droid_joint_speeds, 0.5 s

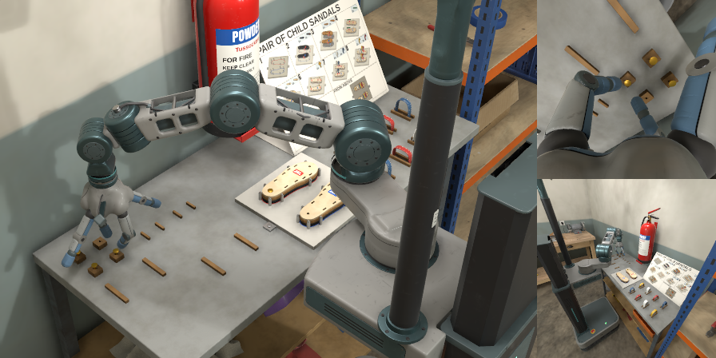R joints 20 -65 62 52 0 67 45, 586 310 68, -1 -1 -100, 100 0 -1, 28, tips 0 -23 158, 124 0 138, 0 24 158, -124 0 138. Torso joints 592. Base. Camera -504 1023 1263, 52 -58 -63, -74 -67 0

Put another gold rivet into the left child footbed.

[-0.03, 0.02, 0.03, -0.01, 0.00, -0.02, 0.00, 0.83, 0.000, 0.000, 0.000, 0.000, 0.000, 0.000, 0.000, 0.000, 0.000, 0.000, 0.000, 0.000, 0.000, 0.000, 0.000, 0.000]
